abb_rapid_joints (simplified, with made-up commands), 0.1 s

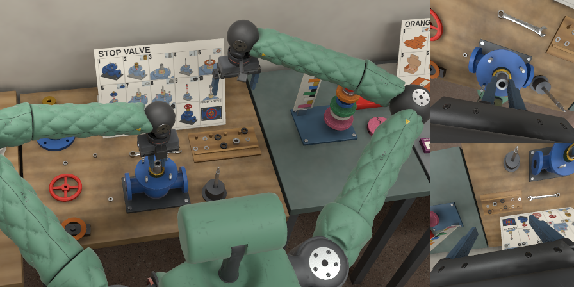R joints 108 53 -92 111 -75 98 -120, 702 -243 1072, 0 0 -100, 0 100 0, 110. L joints 111 33 -106 125 -78 77 -92, 579 20 938, 0 0 -100, 0 -100 0, 23. Torso joints 550. Base. Camera -459 309 2437, 56 -25 -79, -29 -95 10
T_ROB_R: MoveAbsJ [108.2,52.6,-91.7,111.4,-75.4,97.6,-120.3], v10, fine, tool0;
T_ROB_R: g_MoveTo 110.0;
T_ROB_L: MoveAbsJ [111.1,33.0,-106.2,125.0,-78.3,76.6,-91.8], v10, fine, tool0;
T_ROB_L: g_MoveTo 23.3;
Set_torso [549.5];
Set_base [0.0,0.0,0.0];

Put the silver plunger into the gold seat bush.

T_ROB_L: MoveAbsJ [111.2,32.9,-107.0,125.1,-78.7,75.8,-91.8], v40, fine, tool0;
T_ROB_L: g_MoveTo 0.0;
Set_base [0.1,0.0,0.0];
